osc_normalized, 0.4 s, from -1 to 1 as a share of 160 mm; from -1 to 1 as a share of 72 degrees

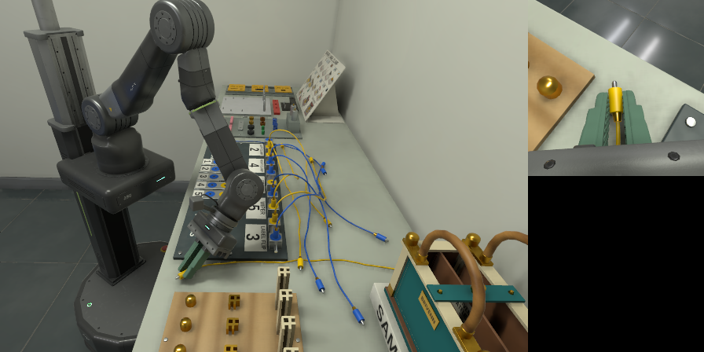R 552 -183 21, -19 -68 -71, -96 27 0, 13. Camera 946 -493 570, -46 71 -53, 82 57 4

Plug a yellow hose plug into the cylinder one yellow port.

[-0.069, 0.485, 0.267, 0.230, -0.023, 0.012, 1.00]
